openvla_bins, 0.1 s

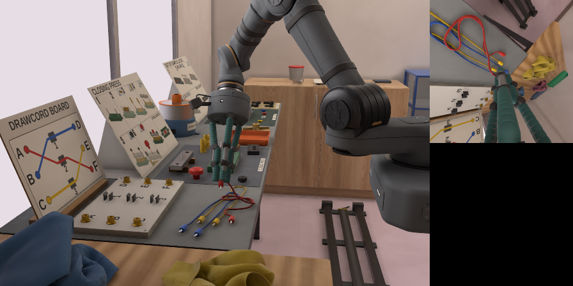R 17 77 1141, -10 97 -24, 93 0 -37, 15. Base. Camera 457, 0 -97 -25

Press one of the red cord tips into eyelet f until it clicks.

120 121 131 140 121 130 0 128 128 128
